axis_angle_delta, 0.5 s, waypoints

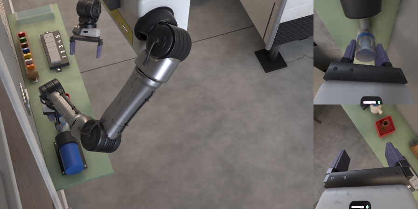R 152 -185 204, 43 55 -72, 79 -61 0, 94. L 350 -34 105, 0 0 -100, 89 -46 0, 49. Base. Camera 546 993 1803, -28 -44 -85, -87 50 2

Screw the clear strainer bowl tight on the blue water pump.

right position: -0.1 0.0 0.0; rotation: -0.27 0.95 0.14 0.1
left position: -0.1 0.0 0.0; rotation: 0.00 0.00 -1.00 31.2; gripper: 6.4
base: 0.0 0.0 0.0
